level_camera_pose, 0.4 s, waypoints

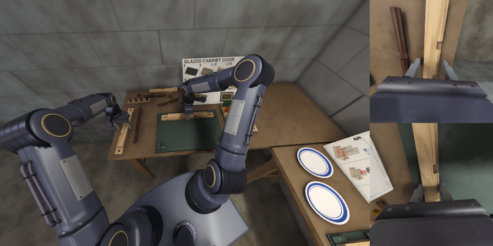R 18 623 509, -1 100 0, 8 0 -100, 40. L -372 630 424, 0 100 0, -100 0 -4, 56. Base. Camera 639, 0 81 58, 100 0 0
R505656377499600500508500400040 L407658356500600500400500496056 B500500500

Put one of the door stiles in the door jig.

R505656378500600501508501400031 L407661356500600500400500495056
